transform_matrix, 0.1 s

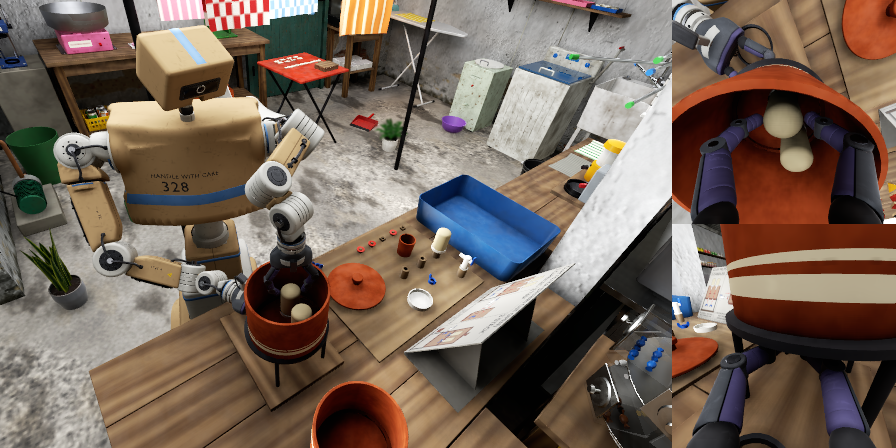R 483 162 105, 70 71 4, 71 -70 -2, 0, tips 0 -5 144, 0 9 146. L 500 178 223, 0 0 -100, 10 100 0, 48, tips 0 32 146, 0 -32 146. Base. Camera 1032 48 907, -70 30 -65, 32 94 9
right matrix: -0.011 0.713 0.701 0.483 -0.045 -0.701 0.712 0.162 0.999 -0.023 0.040 0.105; gripper: 0.000; thumb: 0.000 -0.005 0.144; index: 0.000 0.009 0.146
left matrix: -0.995 0.100 0.000 0.500 0.100 0.995 -0.002 0.178 -0.001 -0.002 -1.000 0.223; gripper: 0.048; thumb: 0.000 0.032 0.146; index: 0.000 -0.032 0.146
base: 0.000 0.000 0.000

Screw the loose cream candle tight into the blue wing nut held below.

right matrix: -0.012 0.712 0.702 0.484 -0.045 -0.701 0.711 0.161 0.999 -0.023 0.041 0.105; thumb: 0.000 0.020 0.127; index: 0.000 -0.027 0.123
left matrix: -1.000 0.013 -0.001 0.500 0.013 1.000 -0.002 0.178 0.001 -0.002 -1.000 0.223; gripper: 0.027; thumb: 0.000 0.014 0.141; index: 0.000 -0.005 0.138
